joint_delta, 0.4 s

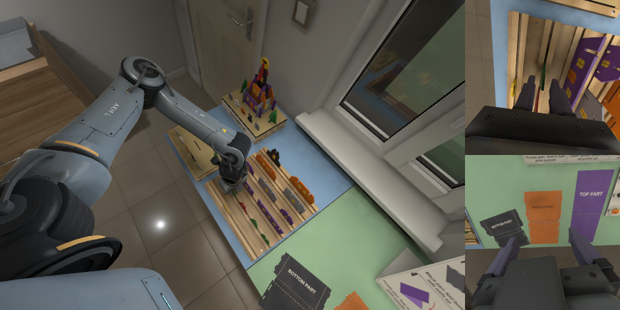R joints -35 129 8 125 -46 9 144, 371 -385 254, 0 0 -100, 0 -100 0, 94. L joints 77 45 -114 111 -61 -20 54, 365 223 74, 0 0 -100, 99 -14 0, 28. Torso joints 549. Base. Head 47 63. Camera 203 47 837, 31 34 -89, 74 -68 0

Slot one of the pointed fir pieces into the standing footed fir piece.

L498500500498502499498472 B500500500
